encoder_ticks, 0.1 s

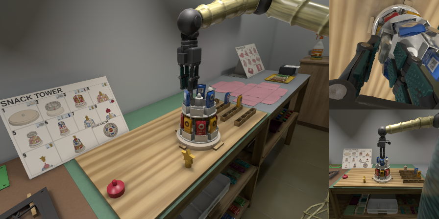R joints 121 44 60 102 -69 -79 -3, 751 -224 1029, 0 1 -100, -79 61 0, 26. Torso joints 601. Base. Camera 734 480 1246, 16 -89 -42, -99 -15 -5
3430,2551,2725,3203,1259,1152,2017,26,601,0,0,2048

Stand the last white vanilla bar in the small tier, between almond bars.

3450,2563,2734,3200,1269,1120,2005,34,600,0,0,2048
